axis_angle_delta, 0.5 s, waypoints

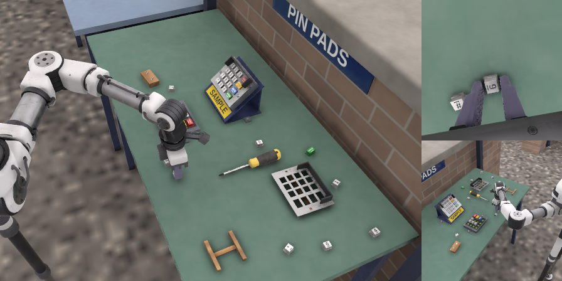R 646 131 21, 1 -1 -100, 8 -100 1, 24. Base. Camera 572 -576 913, 16 66 -73, 97 -23 1

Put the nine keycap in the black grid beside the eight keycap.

position: 0.0 0.1 1.2; rotation: -0.01 0.00 1.00 0.5; gripper: 1.0
base: 0.0 0.0 0.0
